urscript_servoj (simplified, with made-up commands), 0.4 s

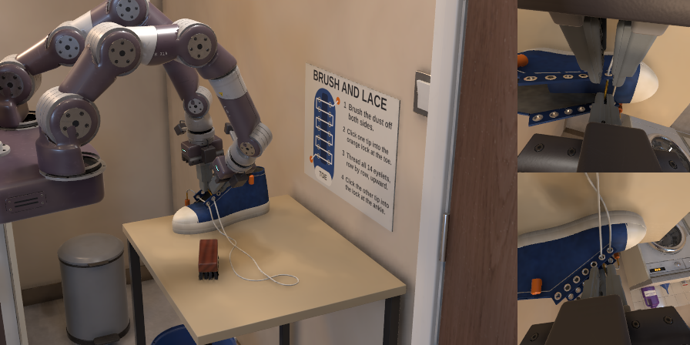R joints 3 40 39 76 60 53 35, 459 -59 119, -6 70 -72, -100 -5 4, 12. L joints -27 59 -11 107 -10 23 -55, 456 0 103, 8 3 -100, -100 3 -8, 2. Torso joints 789. Base. Camera -353 -1557 782, 50 80 -35, 85 -53 -1
right: servoj([0.0588, 0.6975, 0.6814, 1.3244, 1.0516, 0.9191, 0.6047])
right: rq_move(222)
left: servoj([-0.4787, 1.0279, -0.1994, 1.8673, -0.1733, 0.3962, -0.9626])
left: rq_move(250)
set_torso([0.789])
set_base([0.000, 0.000, 0.0000])

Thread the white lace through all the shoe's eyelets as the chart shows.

right: servoj([-0.0347, 0.6449, 0.6294, 1.3820, 0.9172, 0.7941, 0.8201])
left: servoj([-0.3984, 0.9733, -0.1773, 1.9430, 0.3014, 0.2913, -1.4804])
left: rq_move(255)
